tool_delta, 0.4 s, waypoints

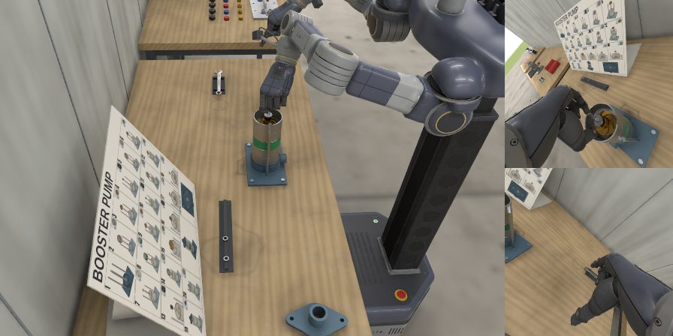R 105 706 1314, 0 100 0, -99 0 -15, 72, tips 15 -12 123, 15 105 124, 6 43 74, -10 40 66, -21 39 60. L 66 738 983, 1 100 0, 45 0 89, 1, tips 18 -34 106, 19 -57 107, 7 -45 63, -10 -43 56, -22 -42 51. Base. Camera 959, 2 70 71, 100 -2 0

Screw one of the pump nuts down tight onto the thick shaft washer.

R500500500t500500500i500500500m500500500r500500500l500499500 L500492488500500502499t501494497i501505498m500500500r500501500l501500500 B500500500
